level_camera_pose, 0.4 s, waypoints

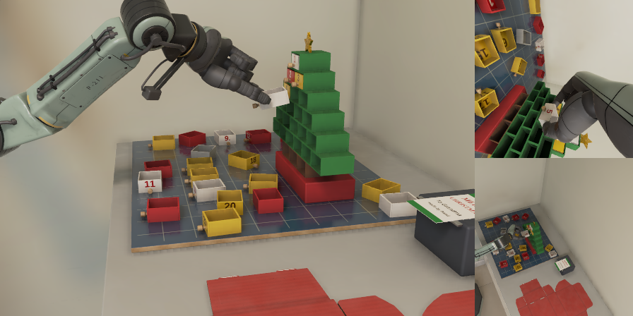R 38 171 903, 84 54 7, -9 0 100, 23, tips 20 27 148, 20 85 150, 8 54 76, -13 52 68. Base. Camera 363, 0 31 95, 100 1 0
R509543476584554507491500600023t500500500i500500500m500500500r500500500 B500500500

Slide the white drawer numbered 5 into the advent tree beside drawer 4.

R512542476584554507491500600008t501509498i501490498m500499500
